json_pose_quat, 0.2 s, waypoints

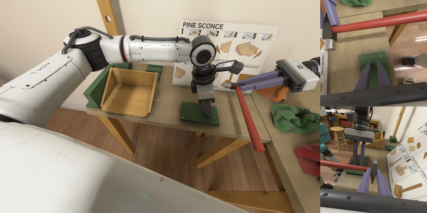R 571 -174 123, -15 85 -50, 98 17 0, 20. L 468 -73 41, 6 -37 -93, -99 -16 0, 21. Base. Head 20 52. Camera 141 26 415, 58 21 -79, 34 -94 0
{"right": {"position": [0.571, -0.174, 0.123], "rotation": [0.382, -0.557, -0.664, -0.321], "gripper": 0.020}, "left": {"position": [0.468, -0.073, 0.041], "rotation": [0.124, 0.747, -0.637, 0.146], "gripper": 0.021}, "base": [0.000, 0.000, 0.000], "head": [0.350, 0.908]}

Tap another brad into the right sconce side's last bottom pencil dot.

{"right": {"rotation": [0.385, -0.558, -0.662, -0.320], "gripper": 0.000}, "left": {"position": [0.468, -0.073, 0.039], "gripper": 0.000}, "head": [0.348, 0.908]}
